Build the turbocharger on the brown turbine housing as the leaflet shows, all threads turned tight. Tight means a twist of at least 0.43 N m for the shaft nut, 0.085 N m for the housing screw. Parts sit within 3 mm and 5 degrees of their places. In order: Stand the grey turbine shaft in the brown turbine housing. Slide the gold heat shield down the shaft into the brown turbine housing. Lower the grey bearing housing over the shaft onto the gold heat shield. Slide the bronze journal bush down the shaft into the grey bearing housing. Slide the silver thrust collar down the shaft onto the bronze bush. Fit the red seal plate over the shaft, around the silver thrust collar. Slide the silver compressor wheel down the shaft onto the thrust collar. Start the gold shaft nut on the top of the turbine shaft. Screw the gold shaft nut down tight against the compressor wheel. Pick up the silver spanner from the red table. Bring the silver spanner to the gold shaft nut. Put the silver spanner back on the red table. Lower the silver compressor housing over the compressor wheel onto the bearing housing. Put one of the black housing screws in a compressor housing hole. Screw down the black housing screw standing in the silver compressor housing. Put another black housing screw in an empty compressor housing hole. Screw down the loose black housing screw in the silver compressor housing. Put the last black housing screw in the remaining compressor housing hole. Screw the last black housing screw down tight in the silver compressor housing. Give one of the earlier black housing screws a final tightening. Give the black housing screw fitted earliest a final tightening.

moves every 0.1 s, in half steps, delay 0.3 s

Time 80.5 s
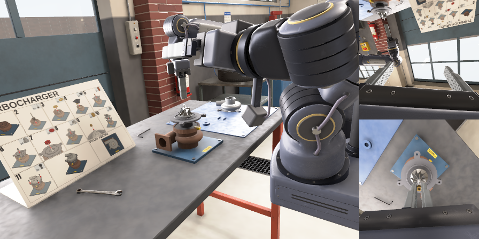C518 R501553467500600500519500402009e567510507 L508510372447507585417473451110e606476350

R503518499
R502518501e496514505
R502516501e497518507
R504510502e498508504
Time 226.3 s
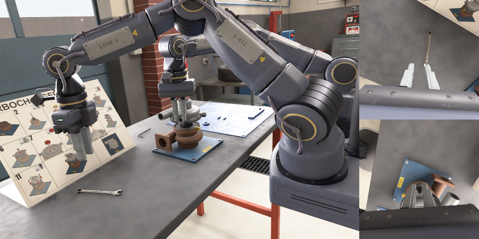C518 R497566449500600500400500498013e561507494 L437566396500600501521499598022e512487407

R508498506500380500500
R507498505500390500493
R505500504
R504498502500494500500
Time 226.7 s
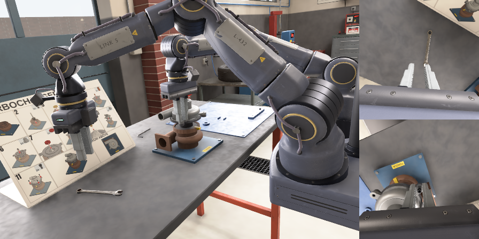C518 R498566450500600500436500424013e561511497 L437566396500600501521499598022e512487407

R502498496500556500500
R500498496500596500500
R498498495500616500500
R497498497500620500500
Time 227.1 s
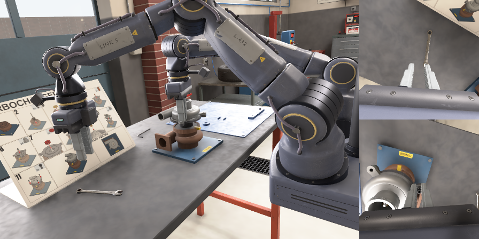C518 R498566450500600500462500407009e561511498 L437566396500600501521499598022e512487407

R496498498500622500500
R496498498500618500500
R496498500500618500500
R495498502500622500500
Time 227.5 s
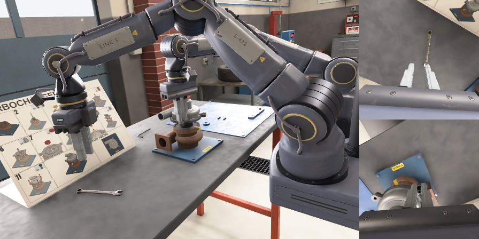C518 R497567449500600500407500463009e561508495 L437566396500600501521499598022e512487407

R497498503500620500500
R498498506500622500500
R498498506500620500500
R499498508500618500500
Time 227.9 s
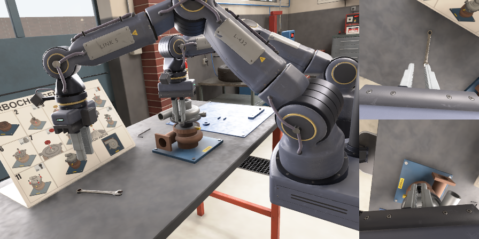C518 R496567449500600500410500544009e562504492 L437566396500600501521499598022e512487407

R501498509500618500500
R501498507500610500500
R502498505500572500500
hold
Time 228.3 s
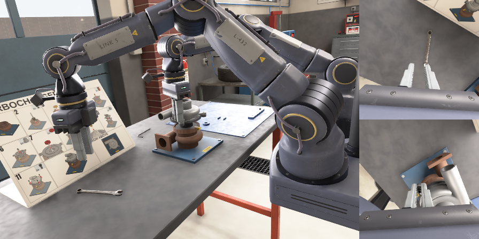C518 R495567450500600499474501597008e563501490 L437566396500600501521499598022e512487407

hold
hold
R502498501502490501505
R503498499502474501500
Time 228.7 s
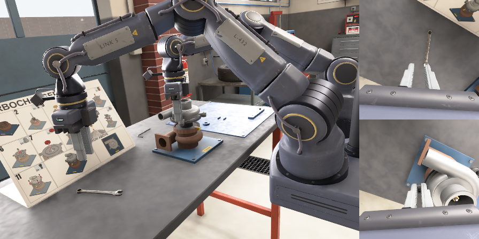C518 R495567451500600499516501599008e563500489 L437566396500600501521499598022e512487407

R503498497500438500500
R504498495500404500500
R505498493500386500500
R508498492500382500500
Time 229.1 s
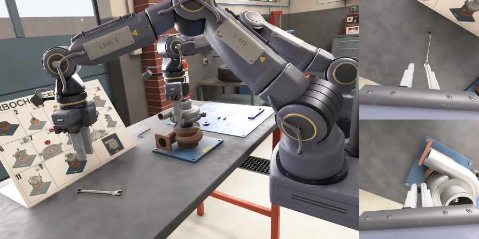C518 R495567451500600500504500600008e563501490 L437566396500600501521499598022e512487407

R509498495500380500500
R509500495500380500500
R510500498500380500500
R510498498499380502500
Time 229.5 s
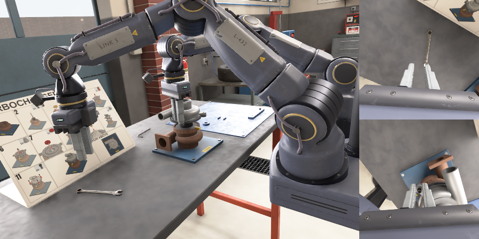C518 R495566450500600500431500573013e562504492 L437566396500600501521499598022e512487407

R511498500500380500500
R513498501500380500500
R509498504500380500500
R508498506500382500500
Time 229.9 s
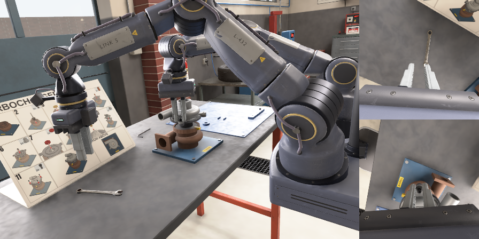C518 R497566449500600500400500497013e561507495 L437566396500600501521499598022e512487407

R508500506500382500500
R508500508500388500493
R505498504
R503498499500496500500
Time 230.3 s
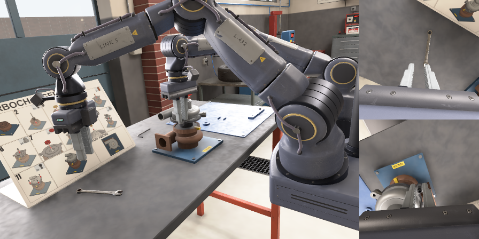C518 R498566450500600500436500423013e561511497 L437566396500600501521499598022e512487407

R502498496500556500500
R500498496500596500500
R497498497500616500500
R497498497500618500500
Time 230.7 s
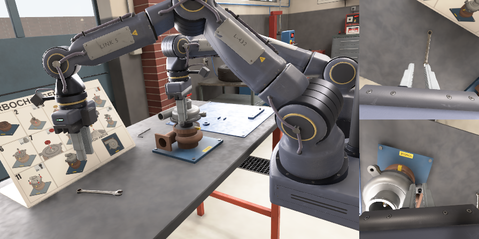C518 R498567450500600500462500408009e561511498 L437566396500600501521499598022e512487407

R496498498500618500500
R496498500500620500500
R495498502500622500500
R497498503502622501500
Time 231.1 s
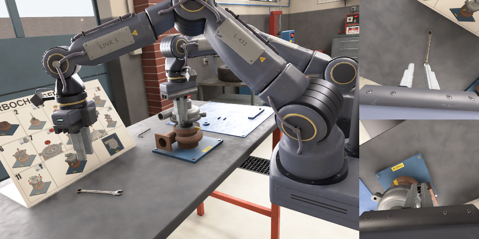C518 R497567449500600500407500462009e561508495 L437566396500600501521499598022e512487407

R498498506502620501500
R498498506500620500500
R499498508500620500500
R499498508500618500500
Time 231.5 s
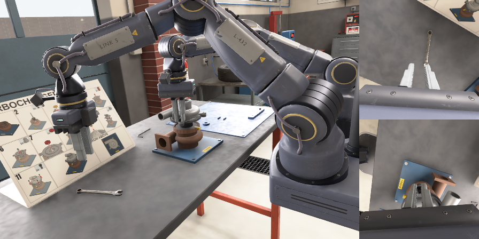C518 R496567449500600500411500545009e562504492 L437566396500600501521499598022e512487407

R501498509500618500500
R503496508500610500505
hold
R504496502501506498500
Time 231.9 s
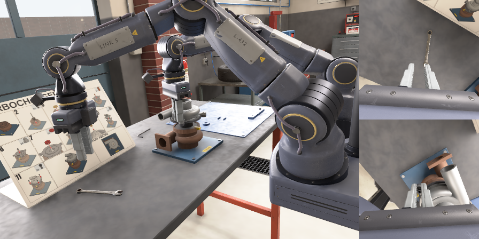C518 R495567450500600499473500596009e563501490 L437566396500600501521499598022e512487407

R503496497500444500500
R504498495502404501500
R505500493502384501500
R508500492500380500500
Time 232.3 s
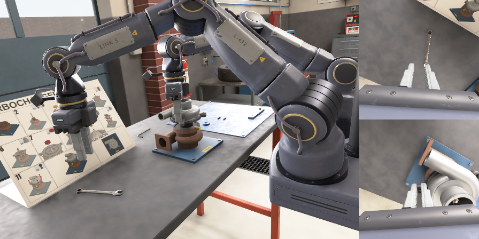C518 R495566451500600500504500600014e563500490 L437566396500600501521499598022e512487407

R509498495500382500500
R509500495500378500500
R510498496500380500500
R510498498500380500500
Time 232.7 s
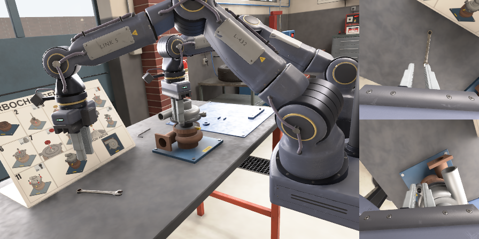C518 R496566450500600500432500573014e562504492 L437566396500600501521499598022e512487407

R510498502500380500500
R510500502500382500500
R509500504500382500500
R509498504500382500500
